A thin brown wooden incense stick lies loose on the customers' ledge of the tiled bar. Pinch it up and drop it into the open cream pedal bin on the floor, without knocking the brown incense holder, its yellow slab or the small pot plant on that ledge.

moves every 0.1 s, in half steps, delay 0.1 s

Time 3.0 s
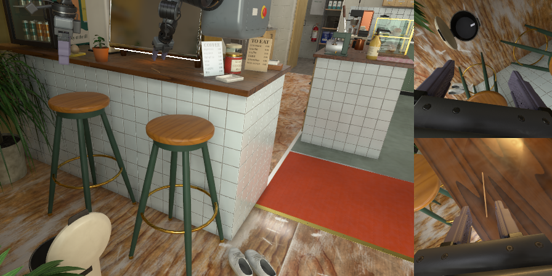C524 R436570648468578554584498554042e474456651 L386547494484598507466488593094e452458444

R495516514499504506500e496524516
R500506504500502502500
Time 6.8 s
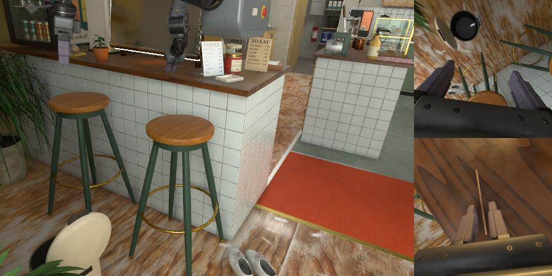C524 R451584650469580552586500552022e471469656 L386547494484598507466488593094e452458444

R500506500498498500478
hold
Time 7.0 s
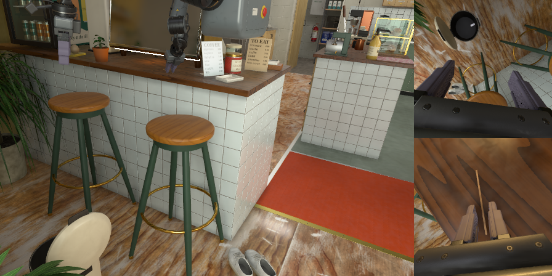C524 R451584649469580551585500552022e471469657 L386547494484598507466488593094e452458444

R502506500500500500500
hold
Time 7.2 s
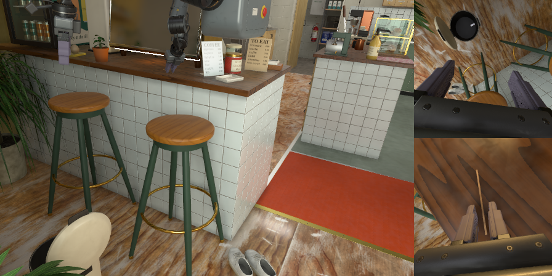C524 R451584649468580551585500552022e471469657 L386547494484598507466488593094e452458444

hold
hold
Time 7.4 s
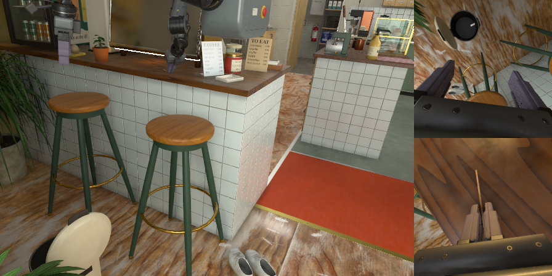C524 R452584650469580552585500552002e471469657 L386547494484598507466488593094e452458444

hold
hold
R498498498
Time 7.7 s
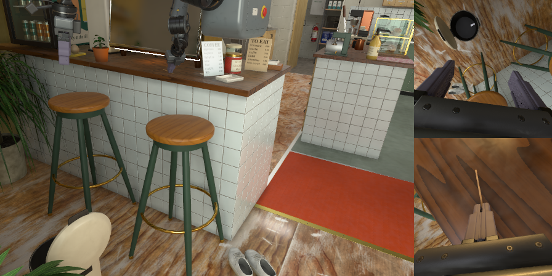C524 R452584650469580552585500552002e471469656 L386547494484598507466488593094e452458444

R496484498498502500500
R498464500500508500500
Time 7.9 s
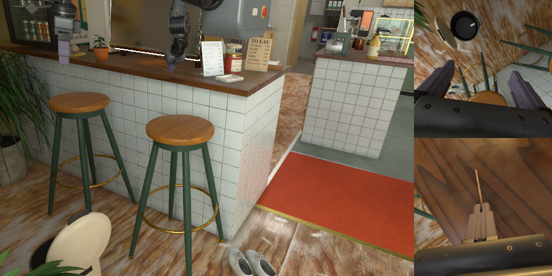C524 R452583649469580551585500552002e472468657 L386547494484598507466488593094e452458444

R502448500500516500500e510444483
R502446500500520500500e511434471
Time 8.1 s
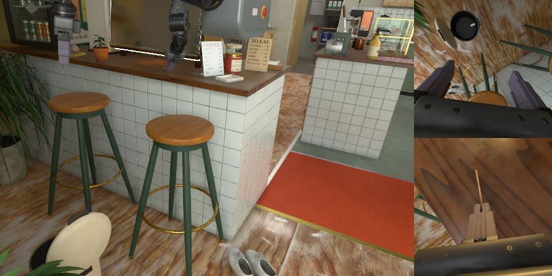C524 R452579649471580552587500549002e473463656 L386547494484598507466488593094e452458444

R502450500500520500500e512448481
R502464500500514500500
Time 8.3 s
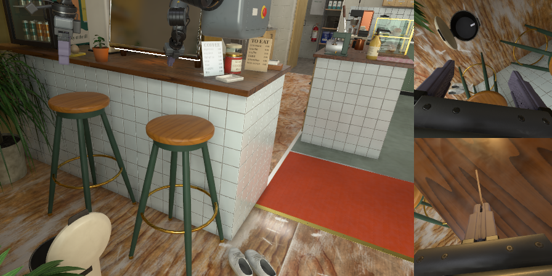C524 R452573649475580554591500542002e474457653 L386547494484598507466488593094e452458444

hold
R500498500500502500500
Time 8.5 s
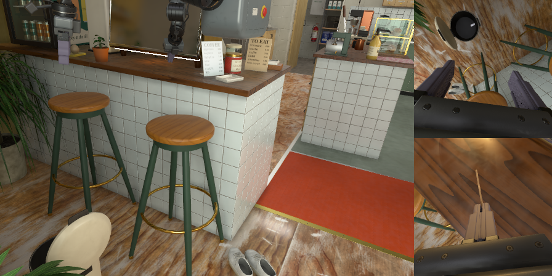C524 R452569649477580555593500538002e475455653 L386547494484598507466488593094e452458444

hold
hold
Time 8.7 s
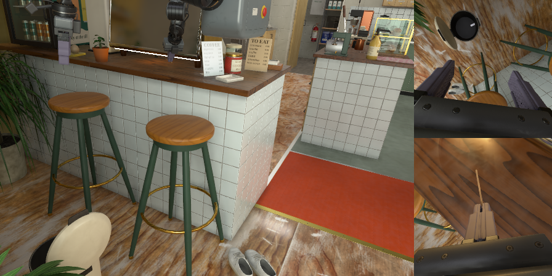C524 R452569649477580555593500537002e475455653 L386547494484598507466488593094e452458444

B500500502
B501501508
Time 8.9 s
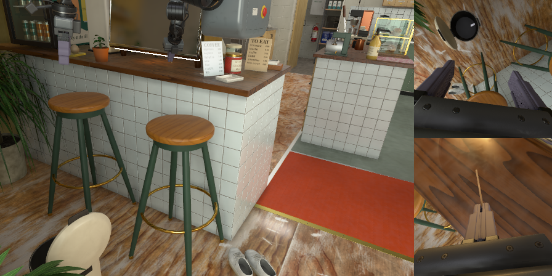C524 R452569649477580555593500537002e475455653 L386547494484598507466488593094e453458444

B503502516
B505503525
